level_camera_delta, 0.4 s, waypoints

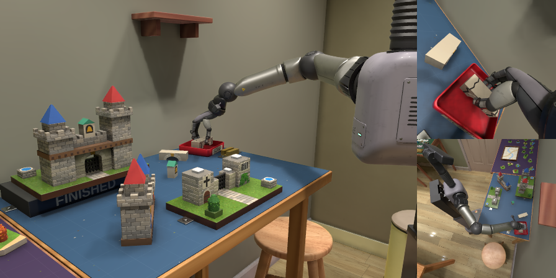R -27 307 1240, -3 100 -8, -88 1 48, 30, tips 13 17 105, 17 60 106, 4 60 105, -10 59 102. Base. Camera 352, 0 24 97, 100 0 0

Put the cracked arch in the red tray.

R500515500500500500485t500508499i500495499m500499500r500499500 B500500500
